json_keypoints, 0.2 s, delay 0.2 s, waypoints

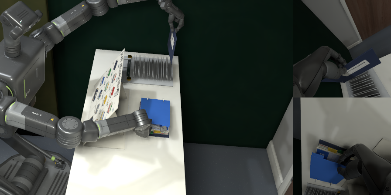R 618 102 70, 7 94 -34, -8 -33 -94, 5, tips 14 35 124, 24 54 126, 7 56 125, -10 43 56, -22 42 51. L 616 550 316, -1 -6 -100, -96 -29 3, 0, tips 14 -41 124, 24 -54 125, 6 -54 125, -10 -43 56, -22 -42 51. Base. Camera 795 -1130 1383, -12 72 -68, 97 24 9
{"right": {"points": [609.8, -11.1, 110.3, 619.0, 105.8, 81.8, 616.9, 97.6, 58.2], "thumb": [14.1, 35.1, 123.6], "index": [24.1, 54.4, 125.6], "middle": [6.8, 56.0, 125.3], "ring": [-9.8, 42.9, 55.7], "little": [-22.0, 41.5, 50.8]}, "left": {"points": [616.6, 557.3, 435.4, 606.1, 546.8, 315.9, 625.2, 552.6, 315.4], "thumb": [14.3, -41.1, 124.2], "index": [23.6, -53.6, 125.4], "middle": [6.4, -54.0, 124.9], "ring": [-10.2, -43.4, 55.5], "little": [-22.0, -41.6, 51.2]}, "base": [0.0, 0.0, 0.000]}

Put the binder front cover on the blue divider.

{"right": {"points": [610.3, -33.3, 119.9, 620.5, 88.1, 104.1, 616.2, 70.8, 55.0], "thumb": [15.1, 20.7, 124.6], "index": [24.1, 69.5, 125.6], "middle": [6.8, 70.5, 125.2], "ring": [-9.8, 40.7, 61.5], "little": [-21.5, 39.9, 55.6]}, "left": {"points": [581.9, 547.4, 479.3, 574.9, 510.8, 364.8, 593.3, 518.5, 362.9], "thumb": [17.2, -60.8, 115.8], "index": [21.4, -44.2, 121.3], "middle": [5.6, -46.1, 120.6], "ring": [-10.3, -43.7, 55.3], "little": [-21.6, -41.5, 51.2]}, "base": [0.2, 0.3, 0.000]}
